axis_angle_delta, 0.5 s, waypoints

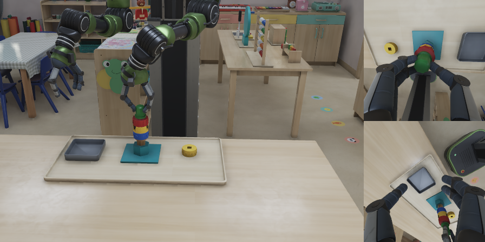R 489 -343 225, 0 0 -100, -86 50 0, 70, tips 0 -44 146, 12 43 147, -12 43 147. L 552 -84 186, 0 9 -100, -9 -99 -9, 20, tips 0 17 144, 12 -22 146, -12 -19 146. Base. Camera 1701 101 671, -91 -3 -42, -4 100 1

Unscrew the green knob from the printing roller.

right position: 0.0 0.0 0.0; gripper: 7.0; thumb: 0.0 0.1 0.0; index: 0.0 0.0 0.0; middle: 0.0 0.0 0.0
left position: 0.0 -0.1 0.1; rotation: -0.02 -0.01 1.00 47.5; gripper: 0.5; thumb: 0.0 -2.9 -1.5; index: 0.0 2.8 -1.2; middle: 0.0 2.4 -1.1
base: 0.0 0.0 0.0
